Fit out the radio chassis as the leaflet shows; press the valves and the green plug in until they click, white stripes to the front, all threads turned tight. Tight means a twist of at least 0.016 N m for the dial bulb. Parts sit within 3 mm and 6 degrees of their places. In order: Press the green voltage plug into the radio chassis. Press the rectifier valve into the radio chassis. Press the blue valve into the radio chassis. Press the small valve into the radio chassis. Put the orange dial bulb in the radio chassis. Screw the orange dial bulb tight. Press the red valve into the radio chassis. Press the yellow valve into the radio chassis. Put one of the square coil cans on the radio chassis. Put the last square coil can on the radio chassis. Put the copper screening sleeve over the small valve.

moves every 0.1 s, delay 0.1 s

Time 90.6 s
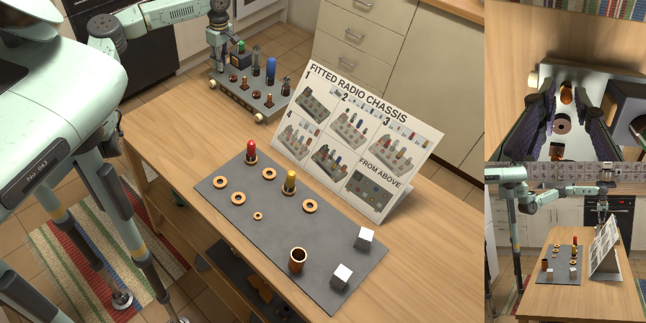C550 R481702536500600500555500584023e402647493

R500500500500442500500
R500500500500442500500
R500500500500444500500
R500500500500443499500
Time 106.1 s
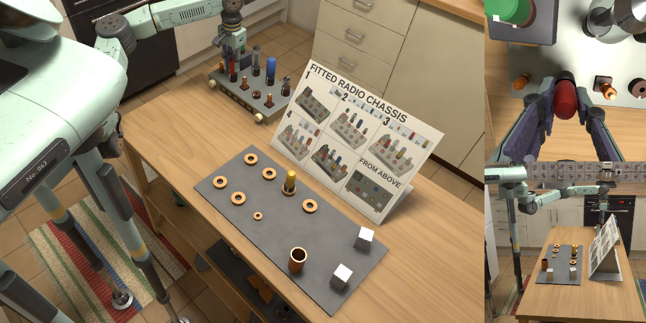C550 R493696525500600501574500433025e409648493

R500497500
hold
hold
R500497500500500500511
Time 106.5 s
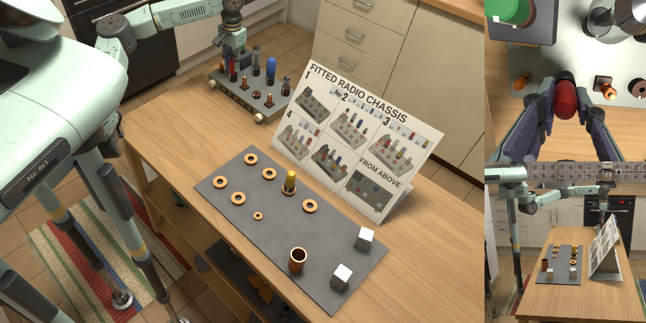C550 R493696525500600500574500433025e409648493

hold
hold
hold
hold
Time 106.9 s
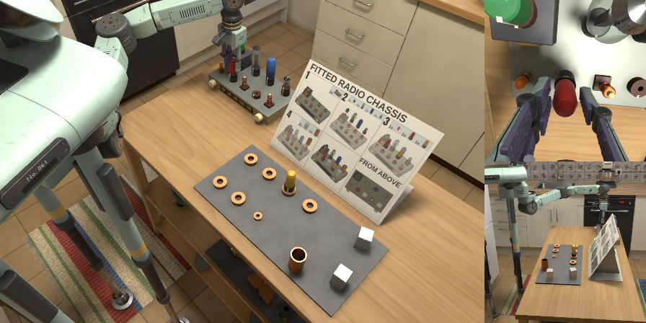C550 R493695525500600500574500433036e409647493

hold
R499493500
R500485500
R500472500
R501466497
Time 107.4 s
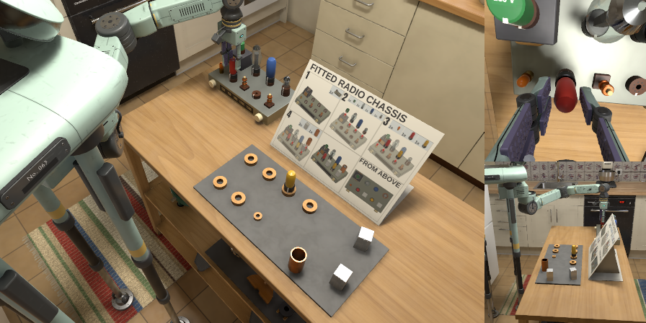C550 R493692525500600500574500433036e409646493

R504470486500498500500
R509481473500497500503
R515491459500497500500
R518500451500496500500
